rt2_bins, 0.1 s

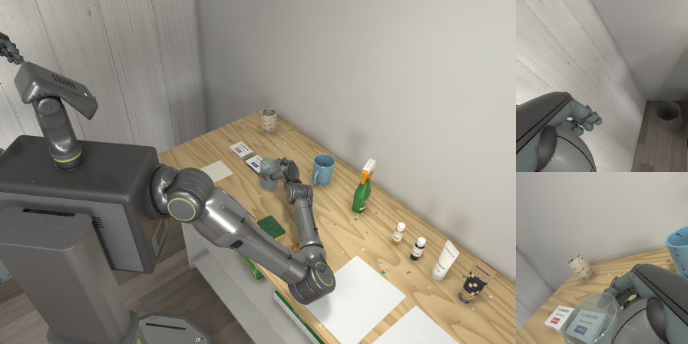R 571 -421 960, 45 78 -44, 87 -50 0, 70, tips 19 11 148, 25 98 149, 5 99 149, -15 98 145, -33 95 130. L 444 406 1392, 0 0 -100, -100 0 0, 114, tips 18 13 147, 25 -124 148, 5 -124 149, -15 -125 145, -33 -123 122. Camera -589 -519 2015, 73 9 -68, 13 -99 1

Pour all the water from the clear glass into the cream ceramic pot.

0 127 128 132 128 128 128 132 128 128 128 128 128 128 128 128 128 128 128 128 128 128 128 128 128 128 128 128 128 0 128 128 128 128 128 128 128 128 128 128 128 128 128 128 128
